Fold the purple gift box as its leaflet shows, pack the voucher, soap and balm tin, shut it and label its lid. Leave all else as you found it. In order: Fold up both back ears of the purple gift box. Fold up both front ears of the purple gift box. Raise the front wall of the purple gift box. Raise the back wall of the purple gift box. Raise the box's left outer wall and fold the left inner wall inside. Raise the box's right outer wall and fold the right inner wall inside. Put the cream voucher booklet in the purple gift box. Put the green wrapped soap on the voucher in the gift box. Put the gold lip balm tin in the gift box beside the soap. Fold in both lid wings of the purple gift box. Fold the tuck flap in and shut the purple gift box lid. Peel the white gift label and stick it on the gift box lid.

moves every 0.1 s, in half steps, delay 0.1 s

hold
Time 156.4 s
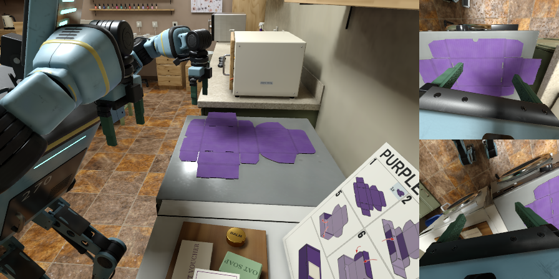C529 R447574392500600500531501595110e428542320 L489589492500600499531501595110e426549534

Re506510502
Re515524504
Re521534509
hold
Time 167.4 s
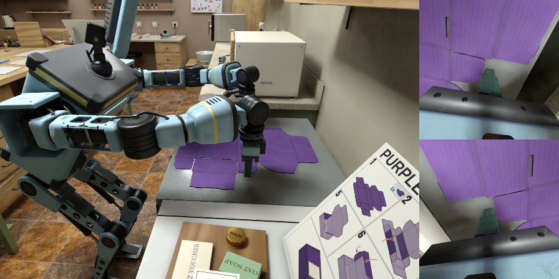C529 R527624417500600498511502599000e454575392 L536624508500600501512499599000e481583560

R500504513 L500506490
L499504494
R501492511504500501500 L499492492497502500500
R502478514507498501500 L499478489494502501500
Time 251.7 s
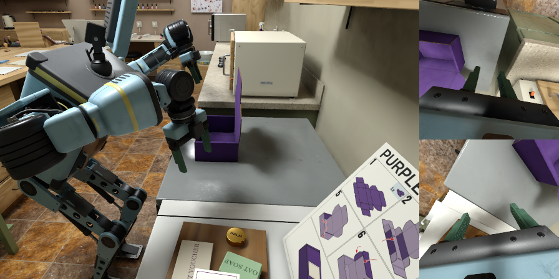C529 R488599397520598504567483572090e415559350 L487580525537593493517500598040e453556601

R471508437513532510500 L500500500500502500500
R472508438513534510500
R474508442514534508500
R476508443514532508500
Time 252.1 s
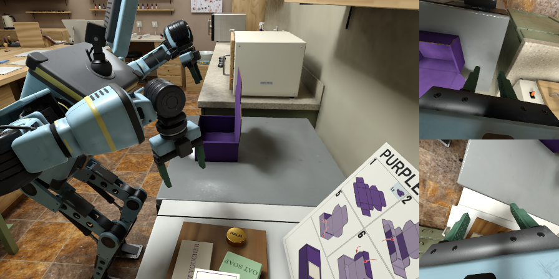C529 R481601381514598510586483548090e404565343 L487580525537593493518500598040e453556601

R476506446513532510500e463508486
R478502450513532510500
R480500451511532509500
R480502454513532510500
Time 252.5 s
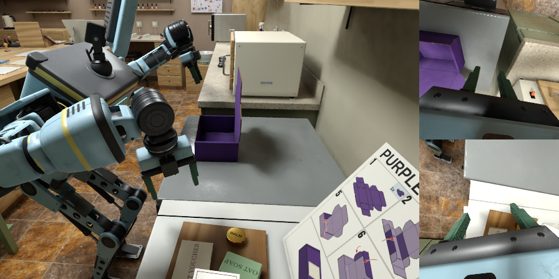C529 R476602370511598517596485524090e397567340 L487580525537593493518500598040e453556601

R483502456513534510500
R485500458513534510500
R485500458514532508500
R485502458512532507500
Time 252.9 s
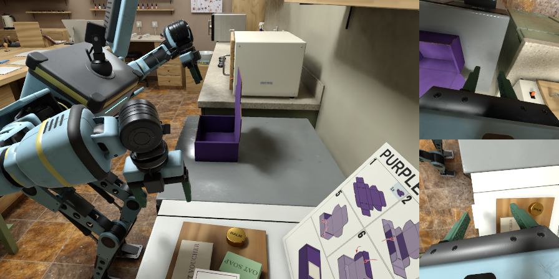C529 R473602360509597524600491498090e392570339 L487580525537593493518500598040e453556601

R485504458513534510500
R483506456513534510500
R486508456511530509500
R491506473506518505500
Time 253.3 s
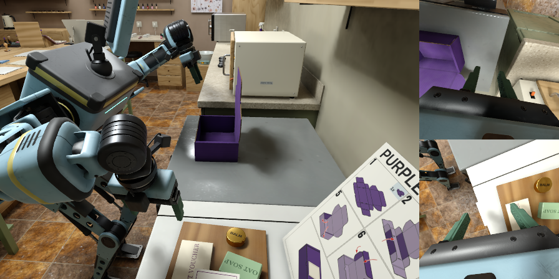C529 R469603351510595531596499473090e389572338 L487580525537593493518500598040e453556601

hold
R500500500500500500500
hold
hold
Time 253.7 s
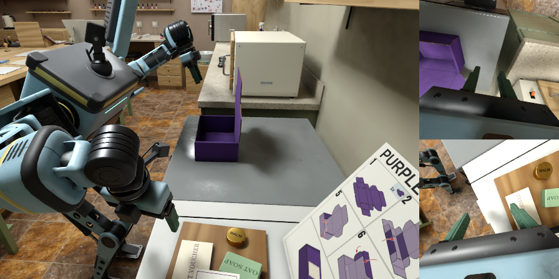C529 R469603348510594532595501468090e388572338 L487580525537593493518500598040e453556601

hold
R499500502
R497498500 L499498502
hold
hold
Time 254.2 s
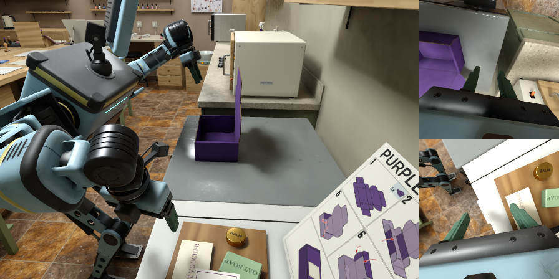C529 R468603348510594532595500468090e388572338 L487580526537593493518500598040e453556601

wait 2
B500496503
B501489510
R500502497 B501481517
B502475523
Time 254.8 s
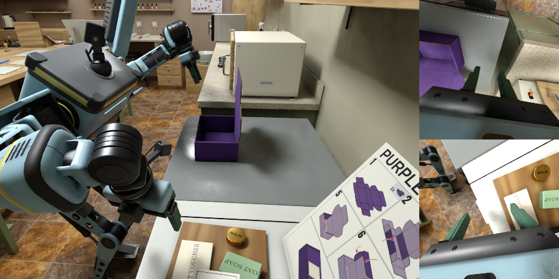C529 R472603347509594532596500471090e392572334 L486580525537593494515500599040e449556600

B502470527
B503468529
B503468529
B502470527
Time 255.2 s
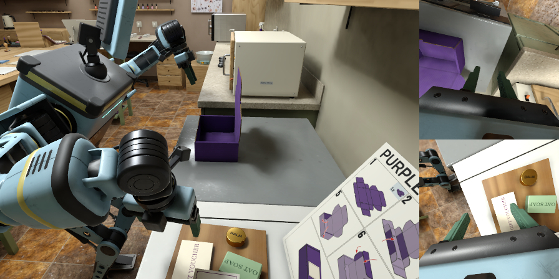C529 R482603343507594533598500479090e403572324 L481580521538593497507500600040e438556593

B502474524
B501480519
B501487512
B500494505
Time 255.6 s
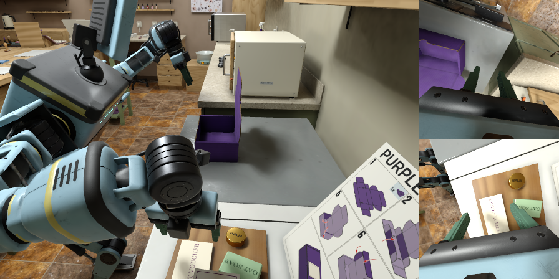C529 R489603340505594534599501485090e412572317 L477580518538593499501500600040e431556588

hold
hold
L500500500
hold
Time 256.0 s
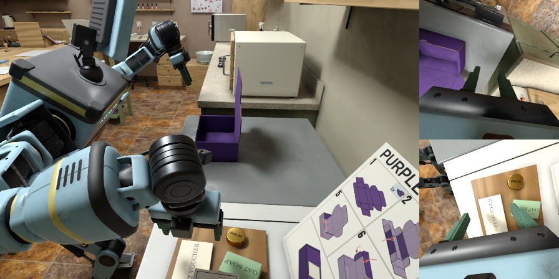C529 R489603341505594534599500485090e412572317 L477580519538593499501500600040e430556587

hold
hold
hold
R502524507500500500494
R503546512
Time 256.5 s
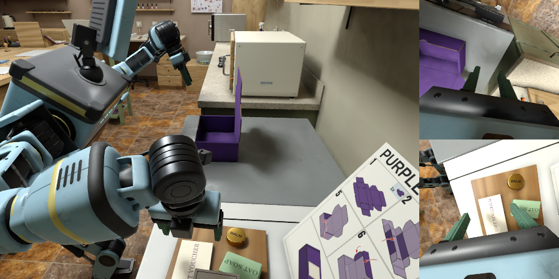C529 R489603341505594534599500485087e412573317 L477580518538593499501500600040e431556587

R503554512500498500500
R503548510
R502540507
R502534501
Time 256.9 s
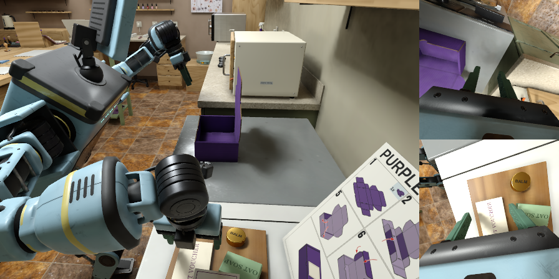C529 R490614343504594534599501486084e411575316 L477580518538593499501500600040e431556587

R500532500
R500530500
R500518500
hold
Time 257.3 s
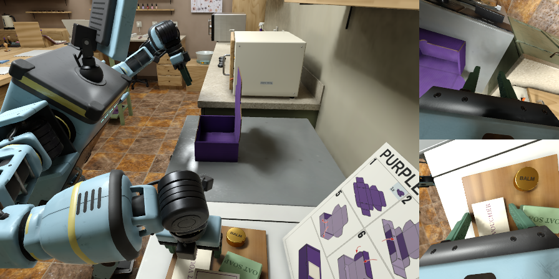C529 R490621343504594534599500486084e410577316 L477580518538593499501500600040e431556587

hold
R500502500500500500460
R500500500500500500460
R500500500500500500460
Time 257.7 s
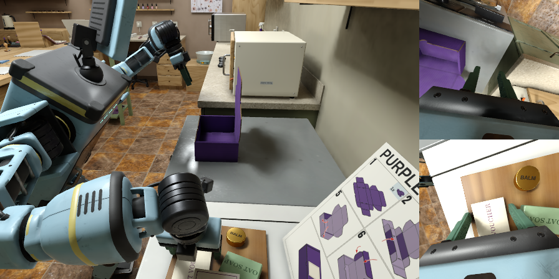C529 R490621343504594534599500486070e411577316 L477580518538593499501500600040e431556587

R502496504501500498490
R505482526501500498490
R507468553498500499490
R510466581
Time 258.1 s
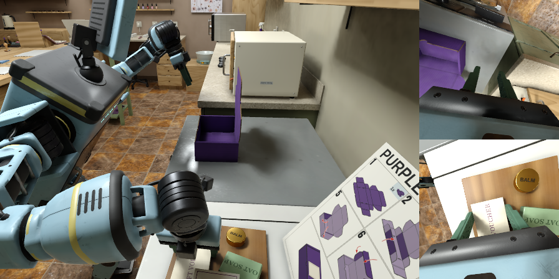C529 R490618347505594534599500486069e412576316 L477580518538593499501500600040e431556587

R509474599500498500500e532478515
R509480606
R506480606
R503478606500498500500
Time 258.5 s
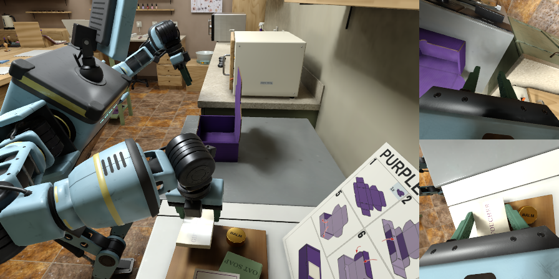C529 R492613368505594533599500487069e420572320 L477580518538593499501500600040e431556587

R500474607
R499470606e545470530
R497466604501498498500e546464536
R496464603
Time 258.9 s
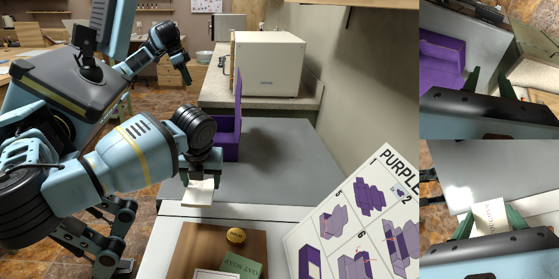C529 R492607391505594533599499488069e430566327 L477580518538593499501500600040e431556587

R494462602502498501500
R494458602502496501500
R495460600
R497464602e546460561
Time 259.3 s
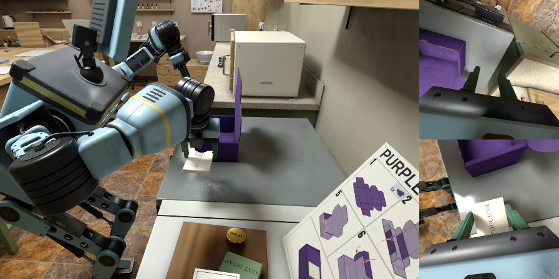C529 R491599414504594534599500490069e441559337 L477580518538593499501500600040e431556587

R501468602501498498500e545460568
R507474605501496498500e548468575
R513482607e549476584
R520492607502498501500e547482590
